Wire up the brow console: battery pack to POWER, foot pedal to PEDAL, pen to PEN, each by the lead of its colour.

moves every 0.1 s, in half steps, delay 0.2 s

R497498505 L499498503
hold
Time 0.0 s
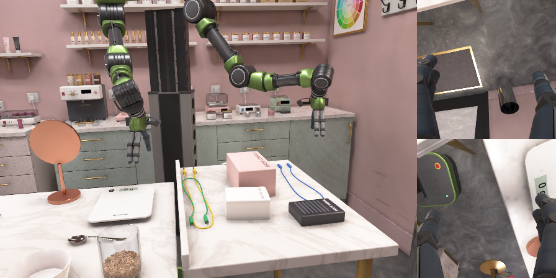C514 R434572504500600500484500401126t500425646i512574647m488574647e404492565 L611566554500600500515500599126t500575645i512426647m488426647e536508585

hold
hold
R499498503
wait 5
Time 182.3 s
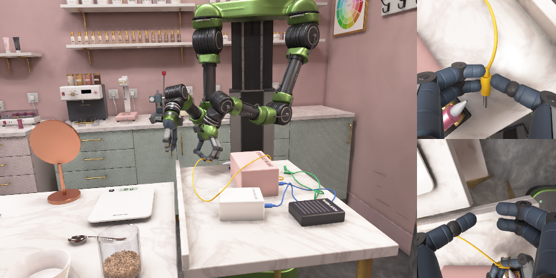C514 R459573514489598483503517598024t500479629i512520631m488520630e496561611 L495584516494586450427531561007t500513628i512490630m488488631e577553584

R544464454503476495500 L526464502455556485500
R544464454503476495500 L528464502457556482500
R544464454505476494500 L528464502457556482500
R544464454505474494500 L530464501458554480500
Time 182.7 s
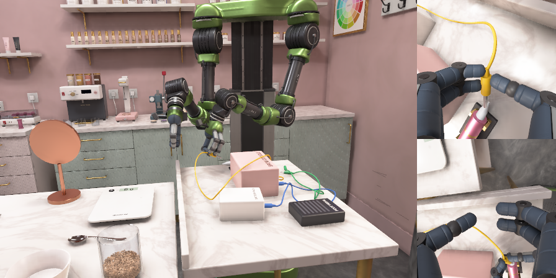C514 R466567506495599484489515598024t500479629i512520631m488520630e493560602 L499578516481571432455555570007t500513628i512490630m488488631e583556589

R544462454505474496500 L530464501458554480500
R544462454505474496500 L532462500459554477500
R544462454505474496500 L534462500459556475500
R545464456505474496500 L533462498460556473500
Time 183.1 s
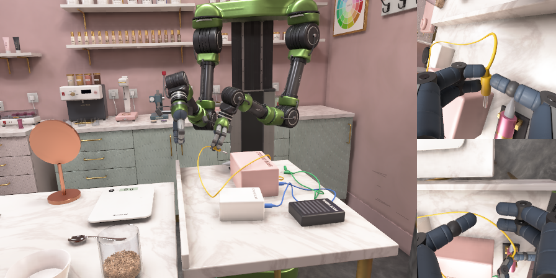C514 R472562499498599486477513596024t500479629i512520631m488520630e491558592 L502573516468559426479572566007t500513628i512490630m488488631e588558593

R545462456505474496500 L535462497460556473500
R543462457507474496500 L535460497462554472500
R542462455507474496500 L537460497461554470500
R544462454507472496500 L537460497462554468500
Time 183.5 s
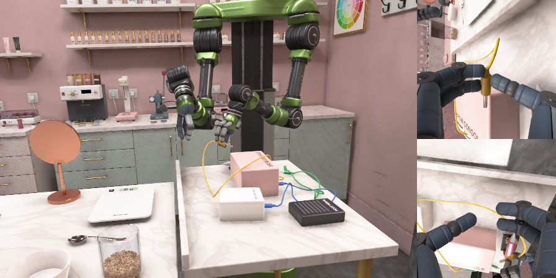C514 R479557492502599490464511593024t500479629i512520631m488520630e489554582 L507566515453549426509586551007t500513628i512490630m488488631e593559596

R544462454507472496500 L538460494462554468500
R545462456507474496500 L538458494464554467500
R545462456507474496500 L538458494464552465500
R543462457508476498500 L538458494465552463500
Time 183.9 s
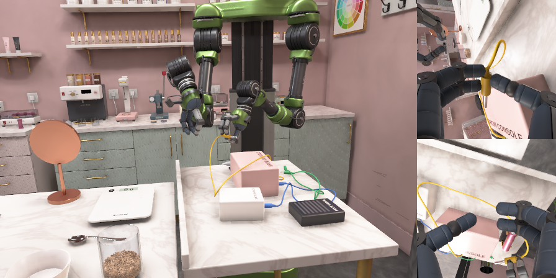C514 R486551485505600494451508587024t500479629i512520631m488520630e489549570 L512560514440543433536590526007t500513628i512490630m488488631e597560598

R543462457508476498500 L540456494464552461500
R544462454506476498500 L540456494466552460500
R545462456507476496500 L542456493466550460500
R543462457507476496500 L542454493468550458500
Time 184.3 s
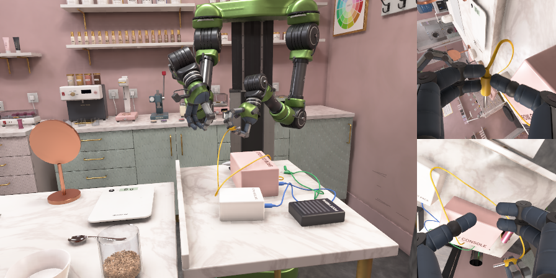C514 R492545478507600500440505580024t500479629i512520631m488520630e489542560 L518553513431545443557582496007t500513628i512490630m488488631e598560597

R542462459507478496500 L541452491468550458500
R538464463507480496500 L541452491467548456500
R537466465508482498500 L541452491469548455500
R532470469508484498500 L541452491468546453500
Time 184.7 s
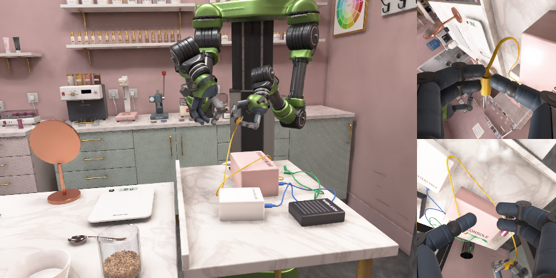C514 R500539470509599505429503571024t500479629i512520631m488520630e490535551 L525545511428553456569561462007t500513628i512490630m488488631e597559594

R527474473508486498500 L541452491470546451500
R522478478508488498500 L539452492472544450500
R519482481508490498500 L537454492474542452500
R517484486506492498500 L534460493478534459500
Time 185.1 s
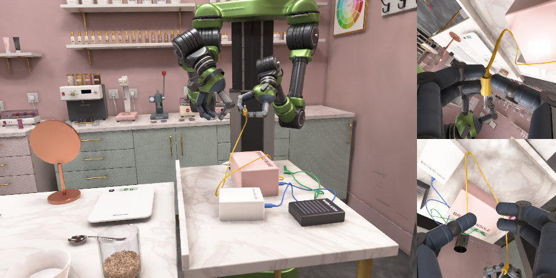C514 R504536466510599510425501566024t500479629i512520631m488520630e492528544 L531539510432564463569538439007t500513628i512490630m488488631e594558589

R513488489506494498500 L526468496483528468500
R509490495 L516480499
L509488501494508489500
R503496501
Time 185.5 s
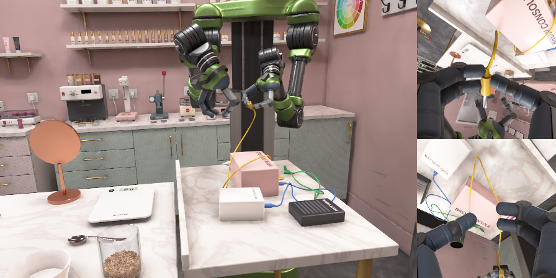C514 R506534464510598514422499563024t500479629i512520631m488520630e492524541 L535534509440573467563517424007t500513628i512490630m488488631e591557585

hold
hold
hold
B499502497
B495507487
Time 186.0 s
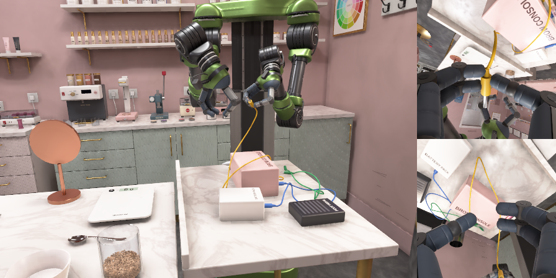C514 R506533463511598514422499562024t500479629i512520631m488520630e492523540 L536533509441574467563516424007t500513628i512490630m488488631e590556584

B491515472
B486523458
B483530447
B480535438
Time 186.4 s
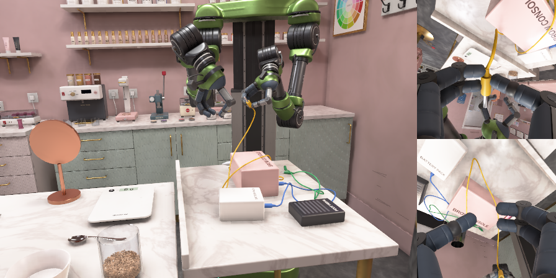C514 R499534470512598514427499568024t500479629i512520631m488520630e492523548 L532534513439574471557516419007t500513628i512490630m488488631e593556585

B478539431
B477540427
B478540427
B479539429
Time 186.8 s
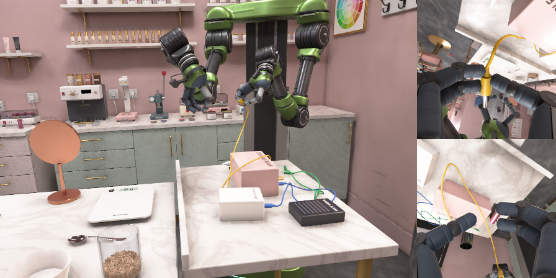C514 R487533490514598511440499580024t500479629i512520631m488520630e493523570 L527533526435574482542516411007t500513628i512490630m488488631e600556586

B480536435
B482531443
B485525455
B489518467
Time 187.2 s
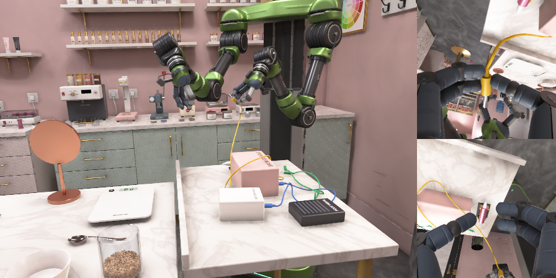C514 R477533514516598508457499591024t500479629i512520631m488520630e499523590 L523533541432574496523516404007t500513628i512490630m488488631e606556585

B494509482
B499504493
B500507495
B500515489
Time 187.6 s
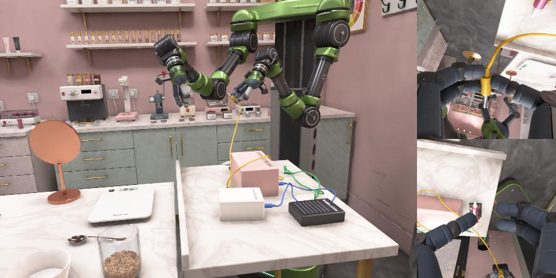C514 R474533524516598507465499594024t500479629i512520631m488520630e502523597 L523533548432573502515516402007t500513628i512490630m488488631e608556584

B499524482
B498533476
B498541470
B499547464
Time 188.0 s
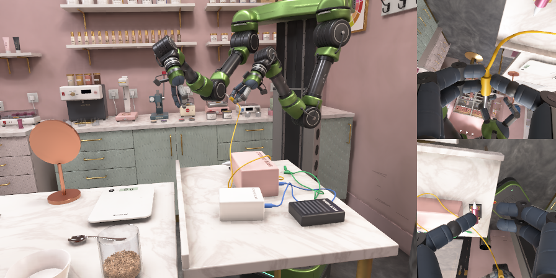C514 R474534525517598506469500595024t500479629i512520631m488520630e507523597 L524533547433574504511516402007t500513628i512490630m488488631e613556579

B499553460
B499558456
B499563452
B499566449
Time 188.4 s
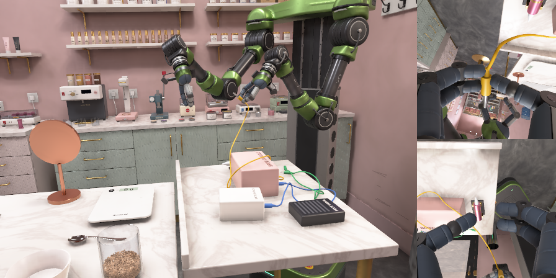C514 R480533528517598504480499598024t500479629i512520631m488520630e521523595 L532533544433574512500516401007t500513628i512490630m488488631e624556565

B499569448
B500570447
B500571447
B499570447
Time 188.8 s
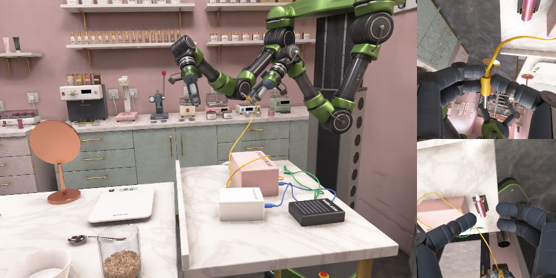C514 R488533531518598501495499600024t500479629i512520631m488520630e538523591 L541533539436574522485516402007t500513628i512490630m488488631e635556545

B499568448
B500565451
B499561454
B499556457
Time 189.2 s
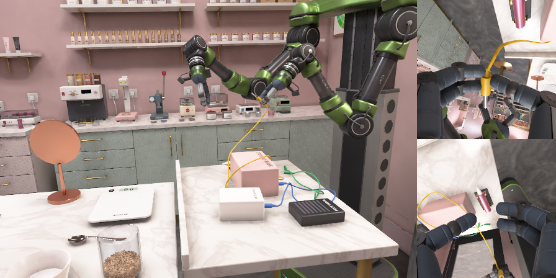C514 R496533532518598499511499599024t500479629i512520631m488520630e555523584 L550533532440574532469516406007t500513628i512490630m488488631e643556523

B499551462
B499544467
B499537472
R499500504498500501500 B498530479
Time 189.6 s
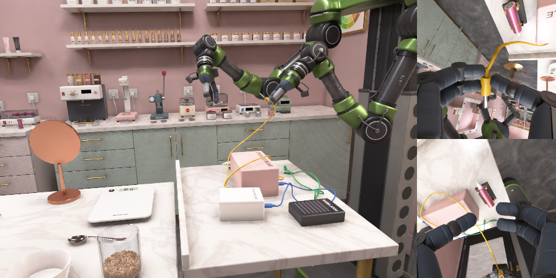C514 R502533532517598497523499597024t500479629i512520631m488520630e566523578 L556533525445573539458516411007t500513628i512490630m488488631e647556507

B497523487
B497514494
B498507500
B499507511
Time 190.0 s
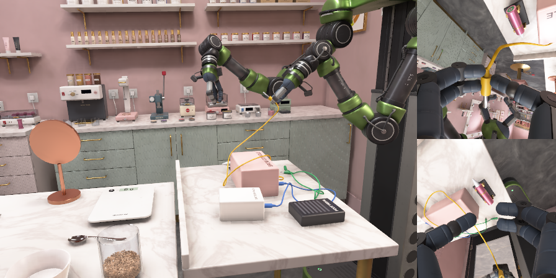C514 R505533534517598495529500596024t500479629i512520631m488520630e571523573 L558533524447574542452516413007t500513628i512490630m488488631e648556498

B501514525
B502524540
B503533552
B505539561
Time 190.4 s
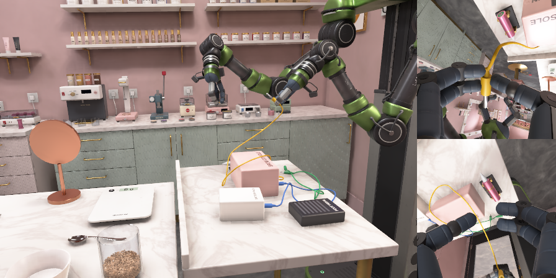C514 R508533517517598495522501597024t500479629i512520631m488520630e571522559 L562532511444574538459515410007t500513628i512490630m488488631e654556490

B507544566
B507545569
B506543567
B505539562
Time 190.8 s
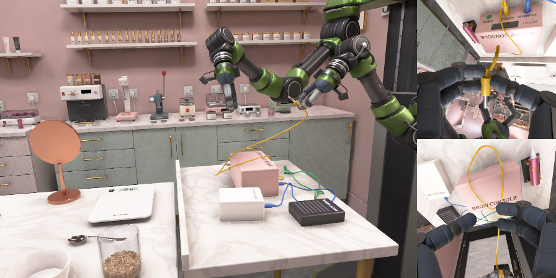C514 R522534463518598500503500600024t500479629i512520631m488520630e577523518 L576533467438574527478516404007t500513628i512490630m488488631e672557468

B503532553
B502524540
B501515525
hold
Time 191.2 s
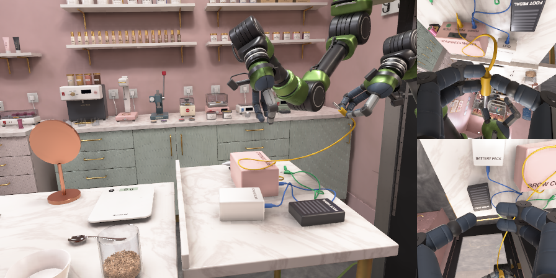C514 R541533426517599503488499599024t500479629i512520631m488520630e587524488 L594533439434573518492516402007t500513628i512490630m488488631e689557454

hold
hold
L507502496
hold
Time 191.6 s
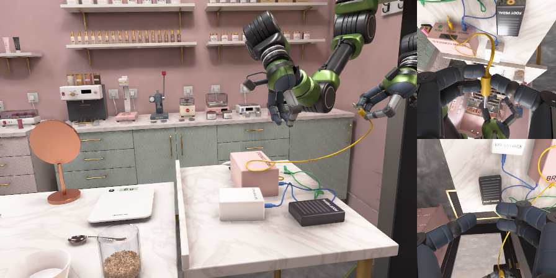C514 R544533422518598503485500599024t500479629i512520631m488520630e588523486 L596533436434574515495516401007t500513628i512490630m488488631e691557452

hold
hold
hold
hold
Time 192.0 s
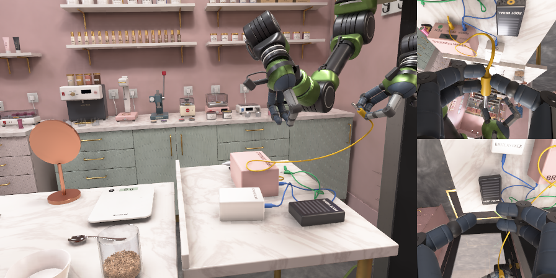C514 R545533421517598503485500599024t500479629i512520631m488520630e589523485 L597533435434574516495516401007t500513628i512490630m488488631e691557452

hold
hold
hold
hold
